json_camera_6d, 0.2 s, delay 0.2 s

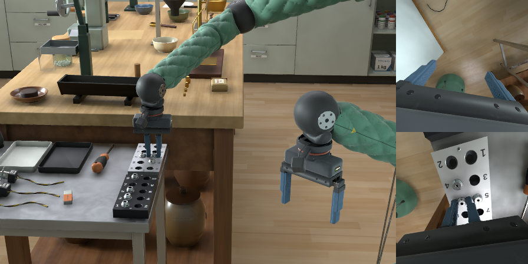R -135 64 1814, 1 92 39, -100 -2 7, 20. L 232 155 1237, 1 92 39, -73 -26 64, 110. Camera 797, -1 -92 -39
{"right": {"position": [-0.135, 0.064, 1.814], "rotation": [-0.069, 0.389, -0.918, -0.998, -0.022, 0.066], "gripper": 0.020}, "left": {"position": [0.232, 0.155, 1.237], "rotation": [-0.686, 0.286, -0.669, -0.727, -0.259, 0.636], "gripper": 0.110}}

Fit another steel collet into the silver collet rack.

{"right": {"position": [-0.136, 0.061, 1.811], "rotation": [-0.069, 0.388, -0.919, -0.998, -0.022, 0.066], "gripper": 0.035}, "left": {"position": [0.232, 0.155, 1.237], "rotation": [-0.687, 0.286, -0.668, -0.727, -0.259, 0.636], "gripper": 0.110}}
